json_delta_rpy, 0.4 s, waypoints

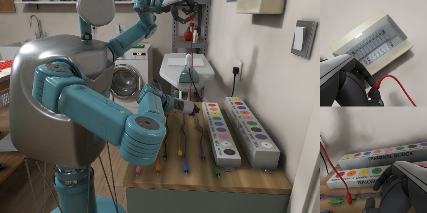R 488 47 61, 15 78 -61, 98 -21 -3, 10, tips 17 29 106, 18 65 108, 7 44 75. L 506 163 410, 70 -17 -70, -71 -1 -71, 1, tips 17 -34 106, 18 -57 108, 6 -44 65. Base. Camera 445 -842 436, -7 93 -37, 100 7 0

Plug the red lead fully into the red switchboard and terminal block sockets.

{"right": {"position": {"x": 20.1, "y": 47.2, "z": -27.3}, "rotation": {"roll": -0.7, "pitch": -0.8, "yaw": 18.1}, "thumb": {"thumb_x": 0.0, "thumb_y": 0.1, "thumb_z": -0.1}, "index": {"index_x": -0.7, "index_y": 0.3, "index_z": 0.0}, "middle": {"middle_x": 0.0, "middle_y": 0.0, "middle_z": -0.6}}, "left": {"position": {"x": -0.1, "y": 0.2, "z": 0.1}, "grip": 0.00, "thumb": {"thumb_x": -0.1, "thumb_y": -3.2, "thumb_z": -1.1}, "index": {"index_x": 1.3, "index_y": 4.9, "index_z": -2.7}, "middle": {"middle_x": 0.2, "middle_y": 0.0, "middle_z": -0.2}}}
